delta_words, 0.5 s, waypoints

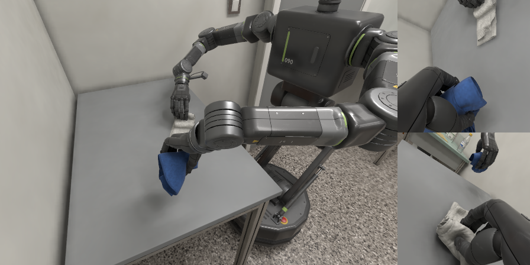R -62 482 724, 0 93 -37, -1 -37 -93, 5, tips 19 43 121, 22 64 126, 5 62 126, -13 57 122, -28 58 109. L -47 403 357, -27 95 -15, 49 0 -87, 16, tips 15 -32 124, 21 -63 125, 4 -63 125, -12 -58 122, -27 -60 110. Base. Camera 707, 0 62 78, 100 0 0

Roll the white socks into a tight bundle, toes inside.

R right 1 up 20 near 23 tipaway 41 ccw 4 tipleft 1 close 4t502531482i498473490m500486494r500498499l500499500 L right 0 close 1t500499500i500500500m500500500r500500500l500499500
